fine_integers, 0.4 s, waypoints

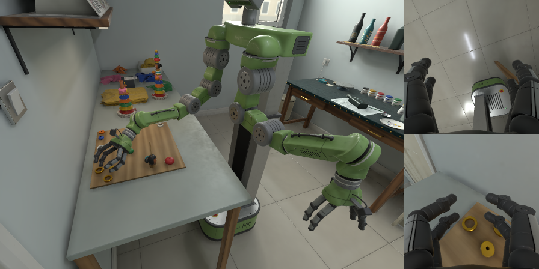R 713 135 88, 69 58 -43, 64 -76 1, 46, tips 18 -31 146, 18 31 146, -18 31 147, -18 -31 147. L 29 660 123, -2 19 -98, 93 -36 -9, 126, tips 18 74 147, 18 -74 147, -18 -74 147, -18 74 147. Base. Camera 556 833 664, -31 -77 -56, -94 35 4
71255,13462,8782,-22421,-8237,-14177,4630,1842,-3125,14647,1842,3105,14610,-1842,3060,14652,-1842,-3061,14664,2948,66011,12331,-24527,-16754,-1277,12610,1842,7399,14658,1842,-7407,14654,-1842,-7408,14654,-1842,7407,14654,0,0,0

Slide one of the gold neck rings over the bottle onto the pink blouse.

71504,14600,8388,-22344,-8187,-14253,4618,1842,-3123,14642,1842,3144,14598,-1842,3086,14713,-1842,-3093,14725,2935,65968,12356,-24518,-16750,-1295,12610,1842,7401,14657,1842,-7409,14653,-1842,-7409,14653,-1842,7408,14653,1,1,2
